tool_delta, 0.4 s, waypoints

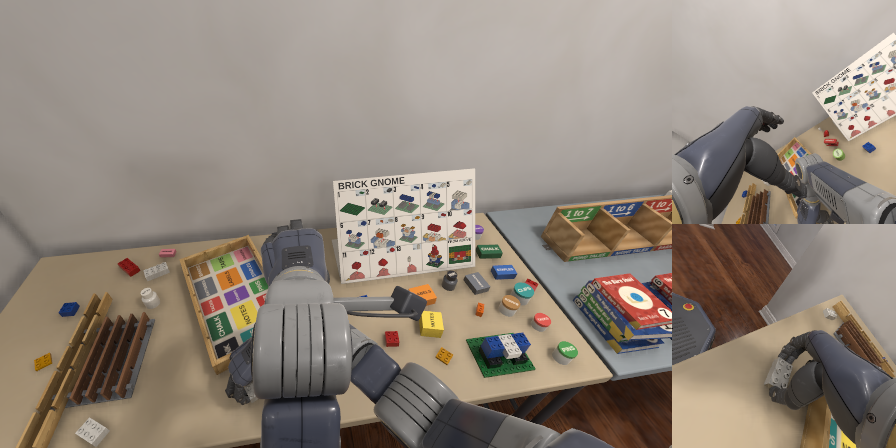R -173 738 310, 0 100 -1, -82 0 -58, 43, tips 15 18 124, 24 75 125, 6 75 125, -10 40 60, -21 39 54. L -40 369 317, -6 90 43, 14 43 -89, 96, tips 15 12 123, 21 -106 124, 4 -106 125, -13 -107 122, -28 -104 102. Base. Camera 760, 0 65 76, 100 0 0

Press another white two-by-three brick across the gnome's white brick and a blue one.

R501498491501499501485t501517497i499491498m500491498r500501497l500501498 L501499500 B500500500
